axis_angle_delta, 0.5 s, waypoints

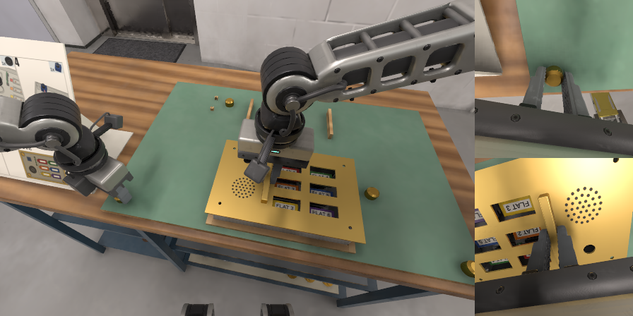R 344 -59 84, 0 0 -100, 19 98 0, 12. L 333 248 30, 0 0 -100, -46 -89 0, 24. Base. Head 0 53. Camera 114 0 450, 60 0 -80, 0 -100 0

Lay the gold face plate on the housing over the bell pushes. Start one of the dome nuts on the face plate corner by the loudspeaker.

right position: 0.0 0.0 -1.1; rotation: 0.66 -0.22 -0.72 0.3; gripper: 0.0
left position: 0.0 0.0 0.0; rotation: -0.79 -0.47 -0.40 0.1; gripper: 0.0
base: 0.0 0.0 0.0
head: 0.5 -0.2
